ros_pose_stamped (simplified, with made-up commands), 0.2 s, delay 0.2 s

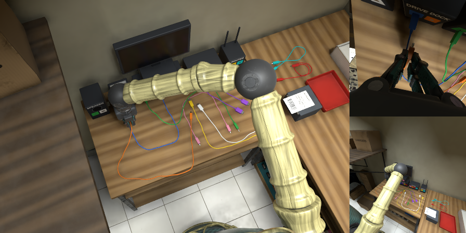R 745 144 87, 0 0 -100, -1 -100 0, 11. Camera 206 136 1320, 36 -13 -92, -36 -93 -1
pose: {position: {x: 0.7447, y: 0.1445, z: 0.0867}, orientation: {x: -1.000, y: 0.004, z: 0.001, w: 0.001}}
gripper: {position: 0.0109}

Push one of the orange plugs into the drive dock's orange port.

pose: {position: {x: 0.7826, y: 0.1191, z: 0.0707}, orientation: {x: -1.000, y: -0.005, z: 0.001, w: -0.003}}
gripper: {position: 0.0001}
